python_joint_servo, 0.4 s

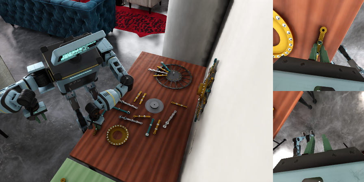R joints 139 78 -81 131 -70 106 -124, 356 -344 198, 1 0 -100, 0 -100 0, 26. L joints 112 3 -88 85 80 -91 26, 481 -59 13, 2 0 -100, -83 -56 -1, 11. Torso joints 343. Base. Camera 1177 -197 1120, -56 38 -74, 56 83 0
right.servo_j([2.422, 1.355, -1.421, 2.282, -1.228, 1.858, -2.161])
right.gripper.move(0.026)
left.servo_j([1.959, 0.057, -1.535, 1.489, 1.394, -1.580, 0.453])
left.gripper.move(0.011)
torso.move(0.343)
base.move(0.000, 0.000, 0.000)

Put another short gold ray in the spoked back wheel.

right.servo_j([2.421, 1.355, -1.422, 2.283, -1.229, 1.857, -2.160])
left.servo_j([2.041, 0.094, -1.486, 1.554, 1.476, -1.643, 0.485])
left.gripper.move(0.000)
